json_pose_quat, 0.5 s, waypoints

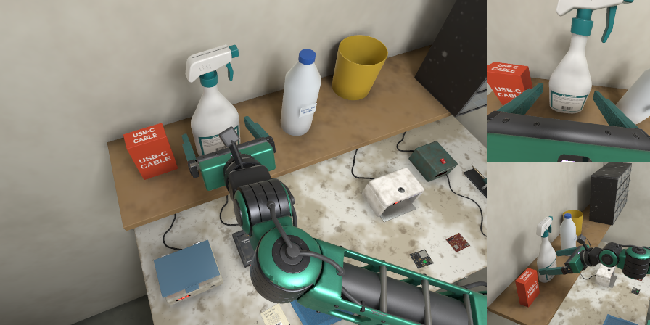R 808 201 1385, 91 -2 -42, -2 -100 0, 128. Camera 380 297 1917, 52 -18 -83, -37 -93 -2
{"arm": {"position": [0.808, 0.201, 1.385], "rotation": [0.006, 0.843, -0.011, 0.538], "gripper": 0.128}}

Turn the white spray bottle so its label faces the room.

{"arm": {"position": [0.728, 0.203, 1.417], "rotation": [0.009, 0.843, -0.014, 0.537]}}
